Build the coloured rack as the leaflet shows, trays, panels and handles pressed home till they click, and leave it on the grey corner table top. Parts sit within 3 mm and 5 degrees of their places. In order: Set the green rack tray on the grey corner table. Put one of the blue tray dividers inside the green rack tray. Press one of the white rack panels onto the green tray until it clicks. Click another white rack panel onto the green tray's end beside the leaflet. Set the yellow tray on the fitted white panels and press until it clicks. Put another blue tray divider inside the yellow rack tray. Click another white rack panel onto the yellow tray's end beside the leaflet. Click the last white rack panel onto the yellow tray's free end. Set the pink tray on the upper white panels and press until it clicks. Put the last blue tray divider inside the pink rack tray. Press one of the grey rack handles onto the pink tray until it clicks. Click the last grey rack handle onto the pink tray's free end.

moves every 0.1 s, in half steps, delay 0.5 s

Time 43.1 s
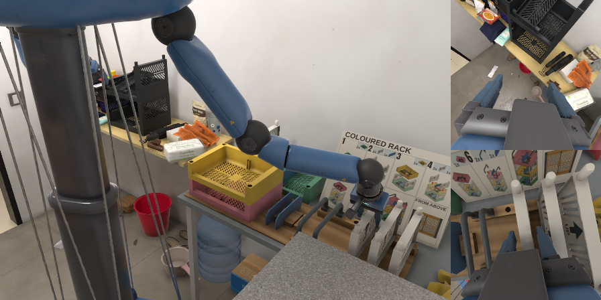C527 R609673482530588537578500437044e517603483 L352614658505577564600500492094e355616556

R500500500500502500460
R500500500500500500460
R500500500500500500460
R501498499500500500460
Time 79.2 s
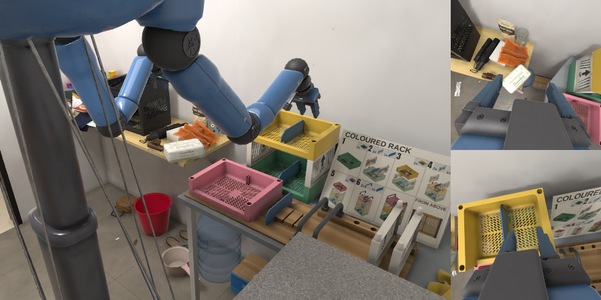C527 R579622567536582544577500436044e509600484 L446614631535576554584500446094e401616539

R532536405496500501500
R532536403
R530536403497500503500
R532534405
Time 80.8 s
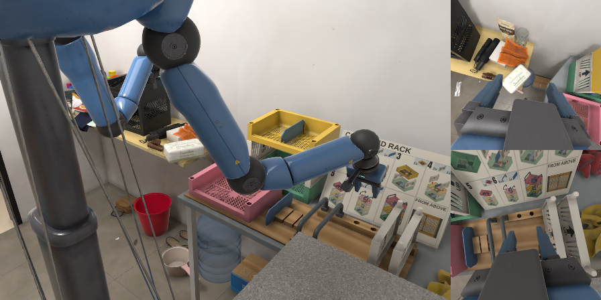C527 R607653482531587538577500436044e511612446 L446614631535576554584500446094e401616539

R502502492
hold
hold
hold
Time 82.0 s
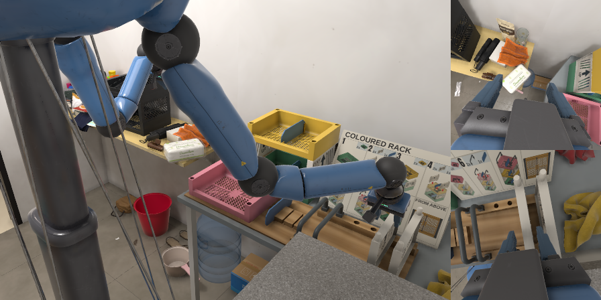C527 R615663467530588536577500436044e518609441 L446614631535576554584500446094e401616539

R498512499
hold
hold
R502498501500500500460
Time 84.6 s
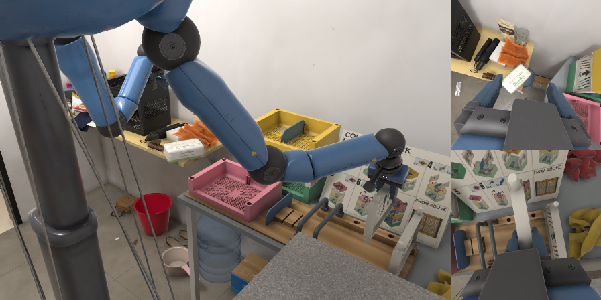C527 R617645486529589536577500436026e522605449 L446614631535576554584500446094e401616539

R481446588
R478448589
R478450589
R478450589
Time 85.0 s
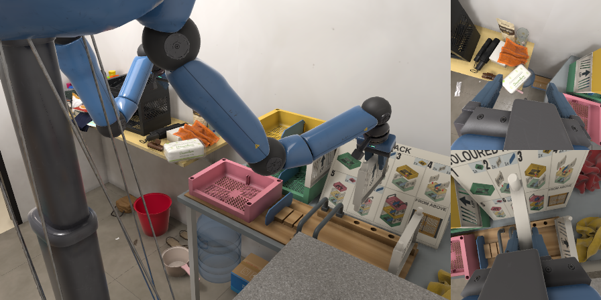C527 R613632504530589536577500436026e523603457 L446614631535576554584500446094e401616539

R478450591
R478452591
R478456591
R475458593
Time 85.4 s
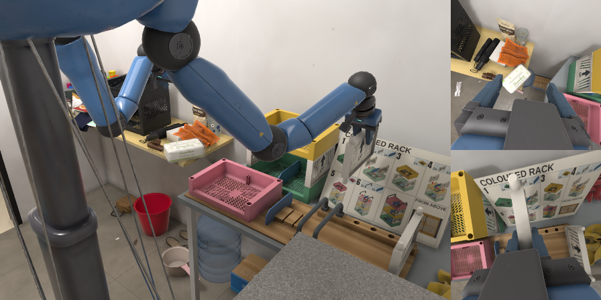C527 R608620524530589536577500436026e525598468 L446614631535576554584500446094e401616539

R476462595
R476468595
R479480588
R480496575
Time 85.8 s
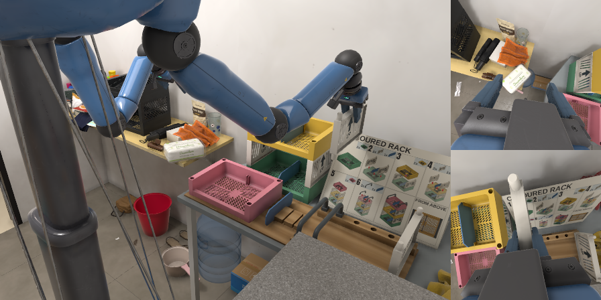C527 R603610544529589536577500436026e527590480 L446614631535576554584500446094e401616539

R485516550
R493530523
R498522506
R500506500
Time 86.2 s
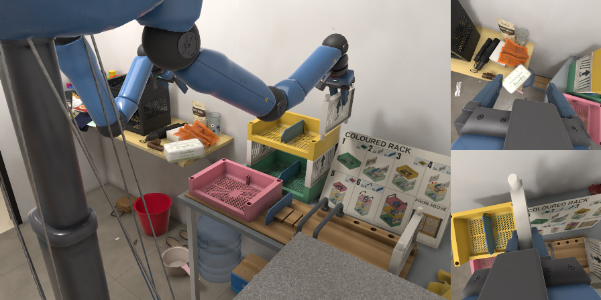C527 R598604565529589536577500436026e527579492 L446614631535576554584500446094e401616539

R501500498
hold
R498500499
R498510499
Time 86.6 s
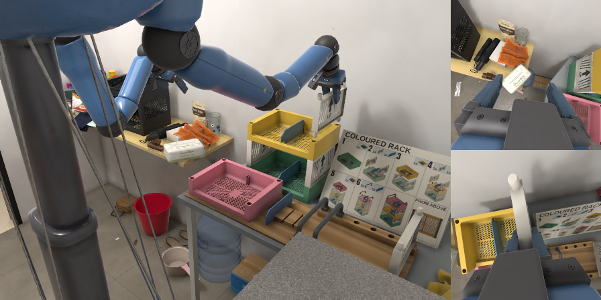C527 R596608573530589536577500436026e525576495 L446614631535577554584500446094e401616539

R496522499
R499526498
R499526498
R500522500
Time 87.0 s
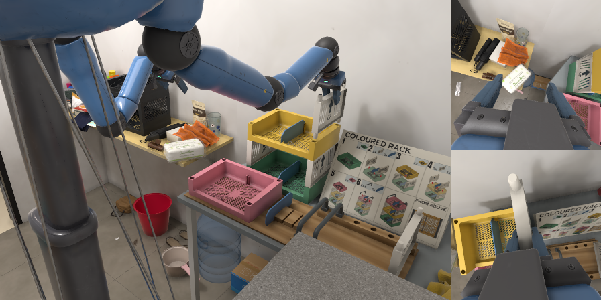C527 R596609573529588536577500436026e525576495 L446614631535576554584500446094e401616539

R498520499
R498512499
hold
hold
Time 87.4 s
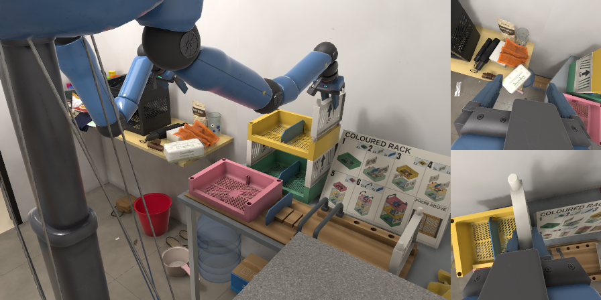C527 R596614572529589536577500436026e524578495 L446614631535576554584500446094e401616539

hold
hold
hold
hold
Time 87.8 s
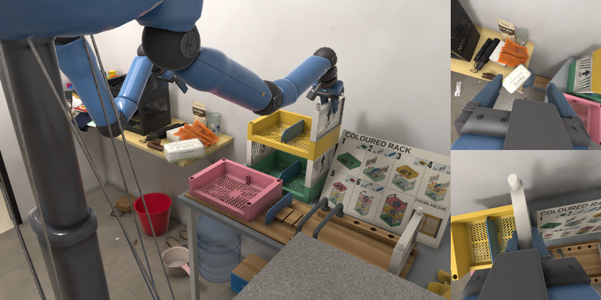C527 R596617572530588536577500436026e524579494 L446614631535576554584500446094e401616539

R501516498499500502500
R501532498497500503500
R501546498
R501556498494500505500
R501556498
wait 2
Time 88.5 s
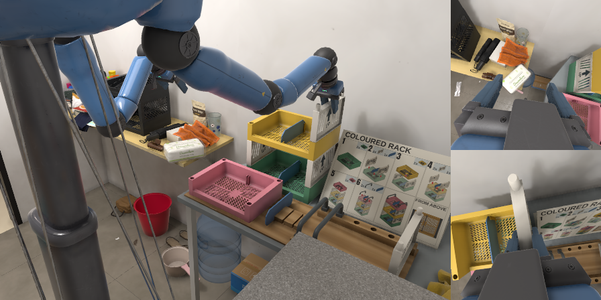C527 R596617572529588536577501436026e525578495 L445614631535576554584500446094e401616539

hold
R501540498495500503500
R501524498497500503500
R500508500498500501500
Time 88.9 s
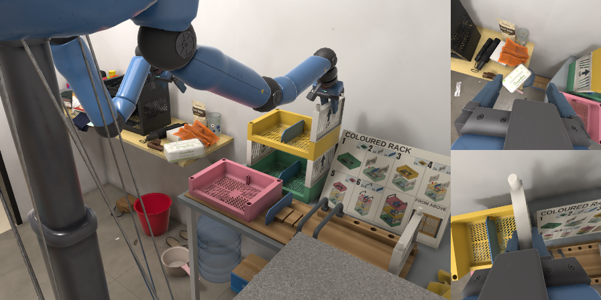C527 R596617572529588536577501436026e525577495 L444614630535576554584500446094e401616539

R500494500500500500500
R500492500
R500490500
hold
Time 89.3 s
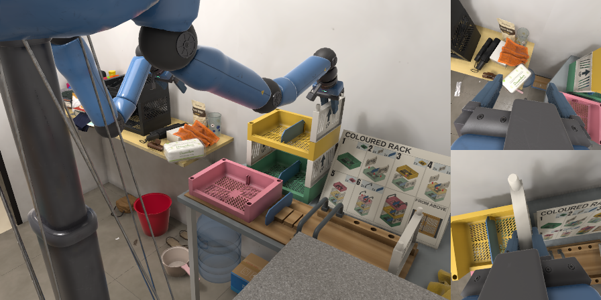C527 R596617572529588536577501436026e524579494 L445614631535576554584500446094e401616539

hold
hold
hold
R498498499
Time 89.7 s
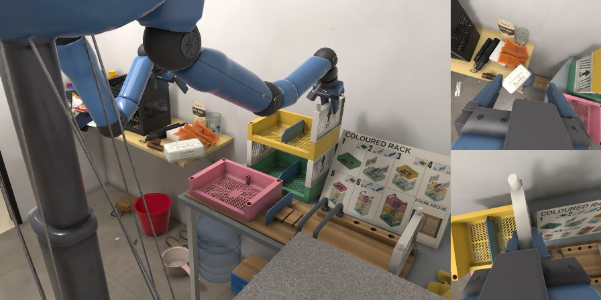C527 R596617573529588536577500437026e524580494 L446614631535577554584500446094e401616539

R498502499501500502511
hold
R497500497
hold
hold
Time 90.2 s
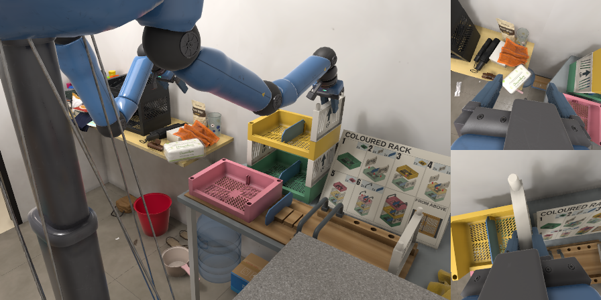C527 R596617573530588536577500436026e524579494 L446614631535577554584500446094e401616539

R500502500
hold
hold
hold
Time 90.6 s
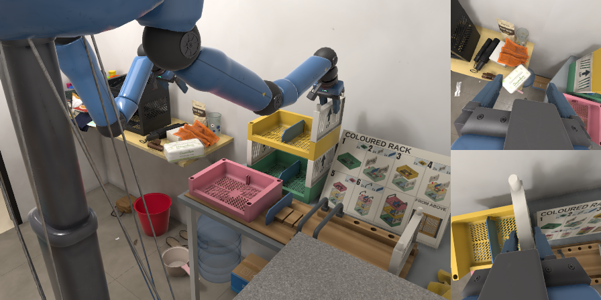C527 R596617572529588537577501436037e524579494 L446614631535576554584500446094e401616539

hold
hold
hold
R500472500
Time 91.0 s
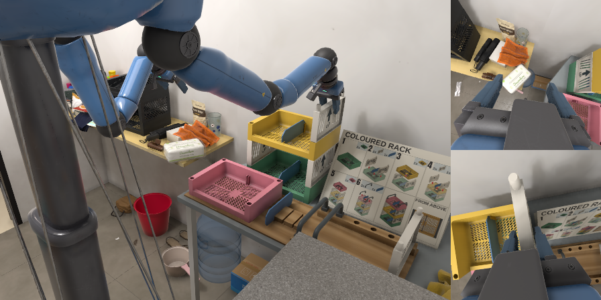C527 R596617573529588537577501436037e524579494 L446614631535577554584500446094e401616539

R501444498
R502432492
R503436482
R508460459501500498500
R516492432501500498507
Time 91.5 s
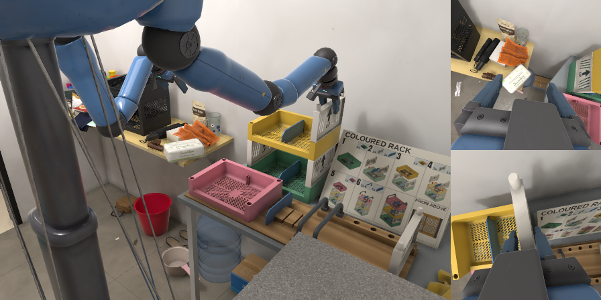C527 R596615573529588537577501436037e524579494 L446614631535576554584500446094e401616539

R521520412502500499500
R525534405
R524544405502500499500
R522546409503500497500
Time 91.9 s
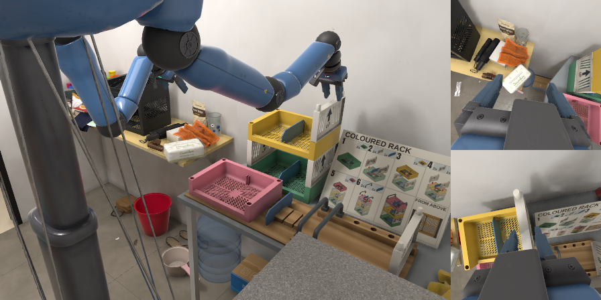C527 R597602568530588537577501436037e526578493 L446614631535576554584500446094e401616539

R520550408
R520550410501500498500
R521552412502500499500
R522554411502500499500
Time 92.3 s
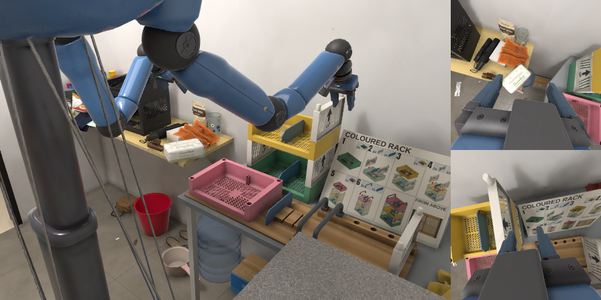C527 R602609548531587538577501436044e526590481 L446614631535576554584500446094e401616539

R522554411503500497500
R522554411
R520552410
R520552410502500499500
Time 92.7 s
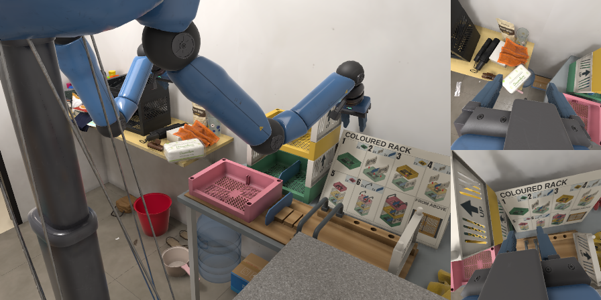C527 R607620528532586540577501436044e523599468 L446614631535576554584500446094e401616539

R522552411503500497500
R522552411
R522548411501502498500
R521548408502502499500
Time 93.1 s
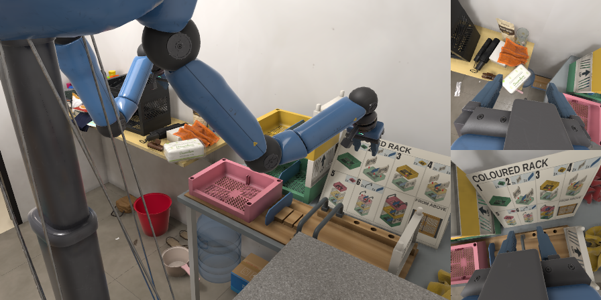C527 R611632508533585541577501437044e520605457 L446614631535576554584500446094e401616539

R521548406503500497500
R523544407
R523542407501500498500
R522536409503500497500
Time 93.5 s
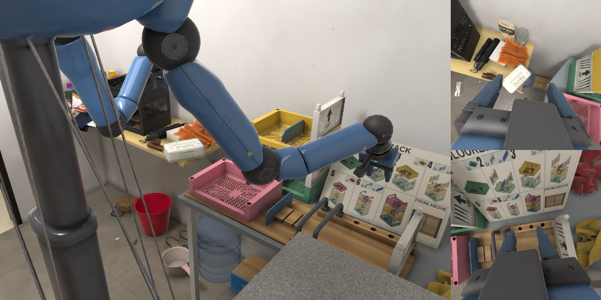C527 R616643488535583543577500436044e518608448 L446614631535576554584500446094e401616539

R518528424
R512516443
R507506469
hold
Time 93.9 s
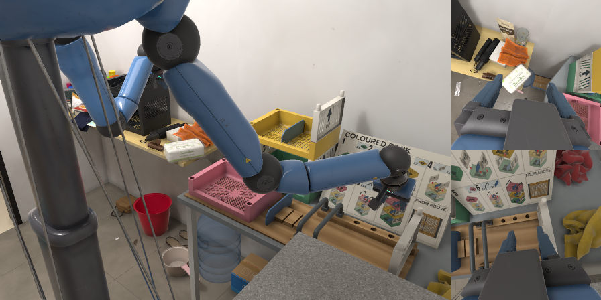C527 R621654468536582544577500436044e520608440 L446614631535576554584500446094e401616539

hold
R499500502
R501502502
R511512514
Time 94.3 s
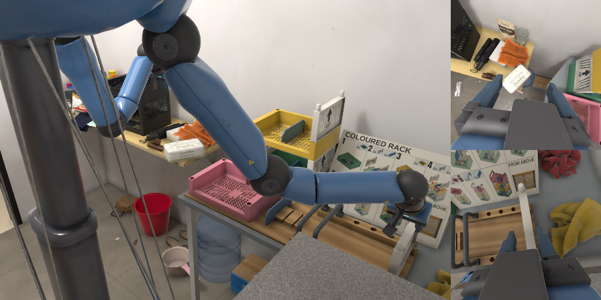C527 R624658455537581546577500436044e523606434 L446614631535576554584500446094e401616539

R522526525
R533542537
R536552542501500498500
R523550530
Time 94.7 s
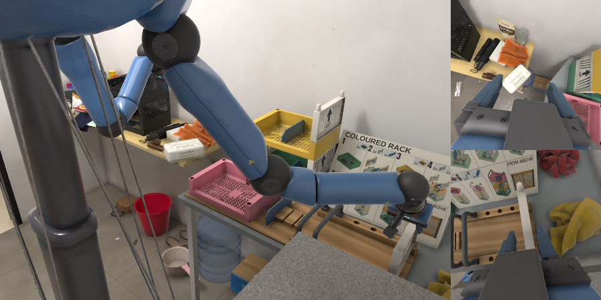C527 R624658455537581545577500436044e523606434 L446614631535576554584500446094e401616539

R509542513
R501526502
R501512498
hold
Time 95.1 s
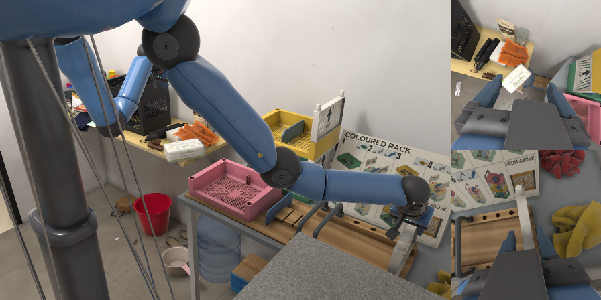C527 R631667462537581546577500436044e531599437 L446614631535576554584500446094e401616539

hold
hold
R500500500500500500460
R500500500500500500460
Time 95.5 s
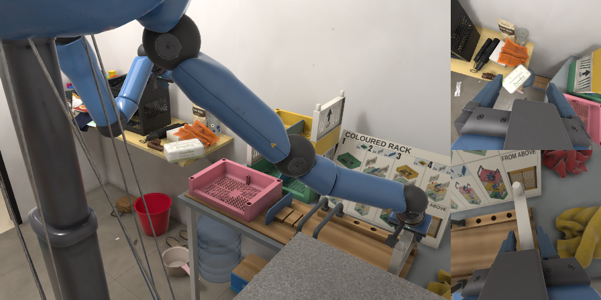C527 R632674464538581546577500436044e536594438 L446614631535576554584500446094e401616539

R498498499500500500460
R498498499500500500465
hold
hold
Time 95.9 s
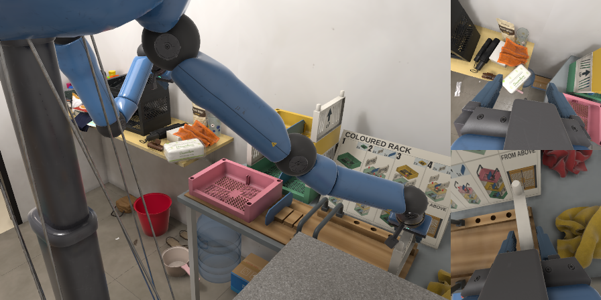C527 R632674464538581545577500436044e537594438 L446614631535576554584500446094e401616539

hold
hold
hold
hold
R502470501
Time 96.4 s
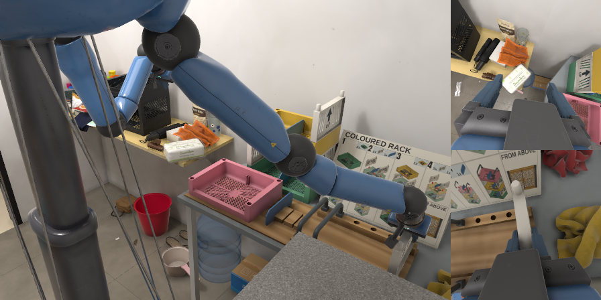C527 R632674464538581545577500436026e536594438 L446614631535576554584500446094e401616539

R498440501
R482422503
R467416507
R448418514
R429426521
R416436525
R410444530
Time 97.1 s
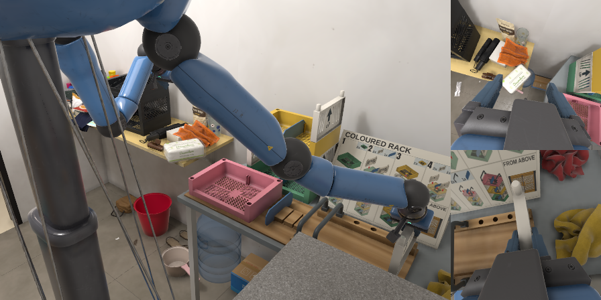C527 R631665464538581545577500436026e530600438 L446614631535577554584500446094e401616539

R407452533
R403456539
R402460542
R404464545
